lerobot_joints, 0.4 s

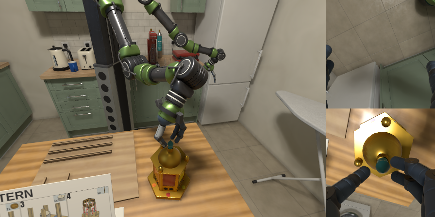R joints 34 30 79 -42 -104 -102, 505 -588 1102, 0 0 -100, 56 83 0, 28, tips 0 -23 146, 12 22 147, -12 22 147. L joints 18 37 41 -13 -116 -19, 567 399 953, 0 0 -100, -100 0 0, 126, tips 0 75 145, 12 -74 147, -12 -74 147. Torso joints 821. Base. Camera 601 -964 1484, -26 80 -54, 95 31 1
{"right_j1.pos": 33.7, "right_j2.pos": 29.5, "right_j3.pos": 78.7, "right_j4.pos": -41.6, "right_j5.pos": -104.0, "right_j6.pos": -101.6, "right_grip.pos": 22, "right_thumb_x.pos": 0.0, "right_thumb_y.pos": -23.2, "right_thumb_z.pos": 145.8, "right_index_x.pos": 11.5, "right_index_y.pos": 21.7, "right_index_z.pos": 147.0, "right_middle_x.pos": -11.5, "right_middle_y.pos": 21.6, "right_middle_z.pos": 146.5, "left_j1.pos": 17.8, "left_j2.pos": 37.1, "left_j3.pos": 40.7, "left_j4.pos": -12.7, "left_j5.pos": -115.8, "left_j6.pos": -19.4, "left_grip.pos": 100, "left_thumb_x.pos": 0.0, "left_thumb_y.pos": 75.2, "left_thumb_z.pos": 145.4, "left_index_x.pos": 11.5, "left_index_y.pos": -74.1, "left_index_z.pos": 146.5, "left_middle_x.pos": -11.5, "left_middle_y.pos": -74.1, "left_middle_z.pos": 146.5, "t1.pos": 820.9, "forward.pos": 0.0, "left.pos": 0.0, "turn_left.pos": 0.0}

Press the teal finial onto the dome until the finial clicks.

{"right_j1.pos": 33.6, "right_j2.pos": 29.0, "right_j3.pos": 77.3, "right_j4.pos": -41.3, "right_j5.pos": -102.6, "right_j6.pos": -100.2, "right_grip.pos": 22, "right_thumb_x.pos": 0.0, "right_thumb_y.pos": -23.8, "right_thumb_z.pos": 146.0, "right_index_x.pos": 11.5, "right_index_y.pos": 22.0, "right_index_z.pos": 146.9, "right_middle_x.pos": -11.5, "right_middle_y.pos": 21.8, "right_middle_z.pos": 146.5, "left_j1.pos": 17.8, "left_j2.pos": 37.2, "left_j3.pos": 40.7, "left_j4.pos": -12.7, "left_j5.pos": -115.8, "left_j6.pos": -19.4, "left_grip.pos": 100, "left_thumb_x.pos": 0.0, "left_thumb_y.pos": 75.2, "left_thumb_z.pos": 145.4, "left_index_x.pos": 11.5, "left_index_y.pos": -74.1, "left_index_z.pos": 146.5, "left_middle_x.pos": -11.5, "left_middle_y.pos": -74.1, "left_middle_z.pos": 146.5, "t1.pos": 820.9, "forward.pos": 0.1, "left.pos": 0.1, "turn_left.pos": 0.0}
